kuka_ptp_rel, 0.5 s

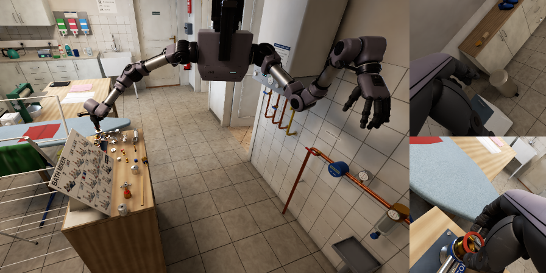R joints -32 66 56 53 -69 128, 56 -838 113, 1 0 -100, -86 -50 0, 31, tips 14 21 125, 22 68 126, 5 67 125, -12 42 58, -27 39 53. L joints 57 26 95 27 -115 3, 593 424 530, 0 0 -100, -100 0 0, 96, tips 15 12 123, 26 -105 124, 5 -106 125, -16 -106 122, -40 -102 103. Torso joints 765. Base. Camera 1186 -86 831, -83 0 -57, -2 100 3

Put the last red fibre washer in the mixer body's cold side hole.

R: PTP_REL {A1 8.06, A2 -4.94, A3 -6.59, A4 -6.92, A5 0.62, A6 -3.98}
R: GRIP(16.3)
